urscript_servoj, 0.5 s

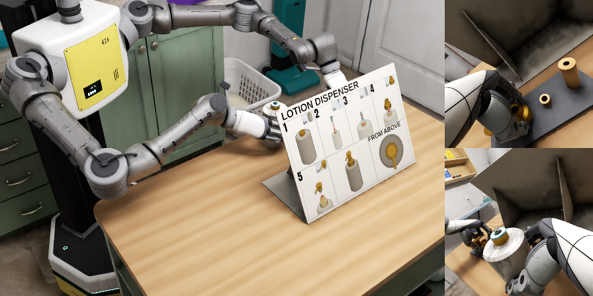R joints 67 28 -58 97 -152 52 -61, 651 177 70, 14 84 -53, 99 -16 0, 68, tips 12 9 134, 25 93 135, 7 94 135, -11 91 132. L joints 64 63 -59 84 77 -53 12, 783 360 29, 1 1 -100, -92 40 0, 28, tips 15 -28 134, 26 -73 135, 6 -73 135, -11 -43 67. Torso joints 625. Base. Camera 1150 -859 906, -43 65 -63, 84 54 -2
servoj([1.1774, 0.4824, -1.0126, 1.7015, -2.6477, 0.9048, -1.0666]) # right
rq_move(87) # right
set_thumb([0.012, 0.009, 0.134]) # right
set_index([0.025, 0.093, 0.135]) # right
set_middle([0.007, 0.094, 0.135]) # right
set_ring([-0.011, 0.091, 0.132]) # right
servoj([1.1086, 1.0989, -1.0266, 1.4670, 1.3454, -0.9269, 0.2067]) # left
rq_move(185) # left
set_thumb([0.015, -0.028, 0.134]) # left
set_index([0.026, -0.073, 0.135]) # left
set_middle([0.006, -0.073, 0.135]) # left
set_ring([-0.011, -0.043, 0.067]) # left
set_torso([0.625])
set_base([0.000, 0.000, 0.0000])

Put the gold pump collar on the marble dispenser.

servoj([1.1761, 0.4806, -1.0113, 1.7024, -2.6529, 0.9075, -1.0630]) # right
rq_move(124) # right
set_thumb([0.012, 0.045, 0.128]) # right
set_index([0.023, 0.074, 0.134]) # right
set_middle([0.007, 0.083, 0.134]) # right
set_ring([-0.011, 0.086, 0.131]) # right
servoj([1.1703, 1.1448, -1.0150, 1.5947, 1.2377, -1.0480, 0.5008]) # left
rq_move(221) # left
set_thumb([0.017, -0.053, 0.126]) # left
set_index([0.024, -0.059, 0.132]) # left
set_middle([0.006, -0.061, 0.131]) # left
set_ring([-0.011, -0.045, 0.062]) # left
